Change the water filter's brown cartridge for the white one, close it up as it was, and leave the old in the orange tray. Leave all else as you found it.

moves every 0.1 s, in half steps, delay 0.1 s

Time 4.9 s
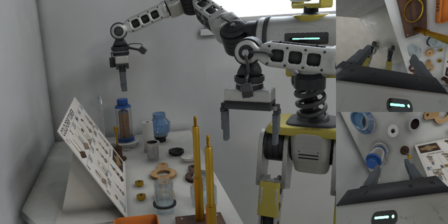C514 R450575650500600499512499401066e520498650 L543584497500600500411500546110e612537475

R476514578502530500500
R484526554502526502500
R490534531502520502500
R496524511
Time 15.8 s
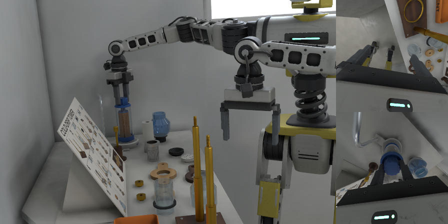C514 R446593667500600500556500583041e516524656 L543584497500600500411500546110e612537475

hold
R502500502
R502502502500508500500
R500502502500546500500
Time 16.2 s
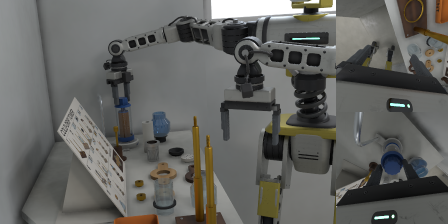C514 R446592667500600500557500582056e516523656 L543584496500600500411500546110e612537475

R500500500500586500500
R500500500500606500500
R500500500500610500500
R500500500500610500500e495486497
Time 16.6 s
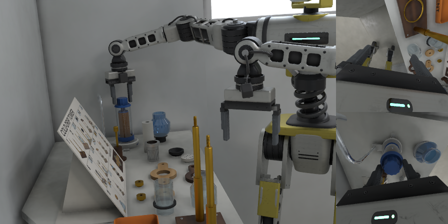C514 R446592667500600500594500535056e516523656 L543584496500600500411500546110e612538475

R500500500500610500500
R500500500500608500500
R500500500500608500500
R500500500500610500500
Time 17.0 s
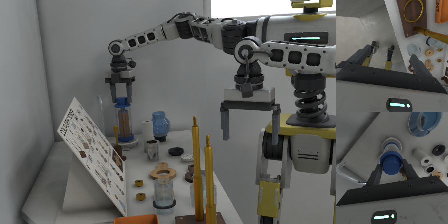C514 R446592667500600500590500457056e515520655 L543584496500600500411500546110e612537475

R500500500500610500500
R500500500500610498500e492482491
R500500500500610500500
R500500500500610500500
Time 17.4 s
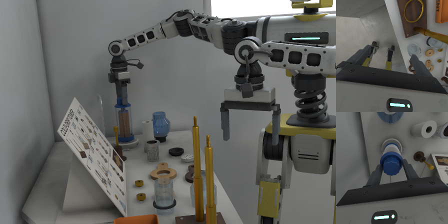C514 R446592667500600500531500405056e514517654 L543584497500600500411500546110e612537475

R502500500500610500500
R500500500500610500500
R500500500500610500500
R500500500500610500500
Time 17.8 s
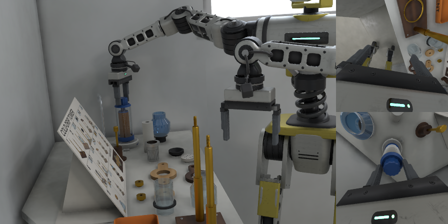C514 R446592667500600500453500412056e513514653 L543584497500600500411500546110e612537475

R500500500500610500500
R500500500500608500500e489480488
R500498500500608500500
R500500500500610500500
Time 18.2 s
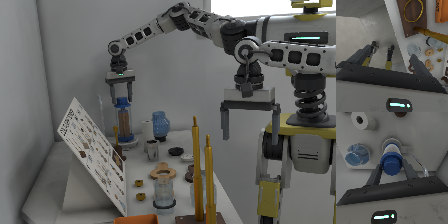C514 R446592667500600500404500473056e511511651 L543584497500600500411500546110e612537475

R500500500500610500500
R500500500500610500500
R500500500500610500500
R500500500500610500500
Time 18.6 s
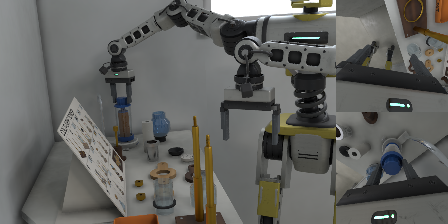C514 R446592667500600500414500551056e509508649 L543584497500600500411500546110e612537475

R500500500500602500500
R500500500500564500500
R500500500500524500500
hold
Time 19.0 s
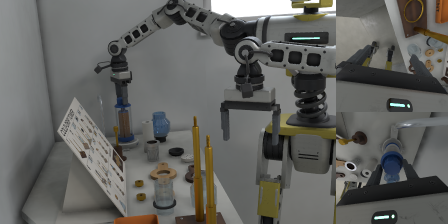C514 R446592667500600500457500590056e507505646 L543584496500600500411500546110e612537475

hold
R500500500500498500460
R500500500500500500460
R500500500500500500460
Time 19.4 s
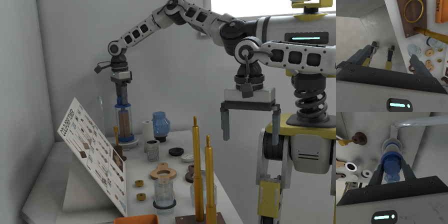C514 R446592667500600500457500590041e507505646 L543584497500600500411500546110e612537475

R500500498500500500490
R500500498500492500490
R500500498500456500490e502500500
R500500498500416500500
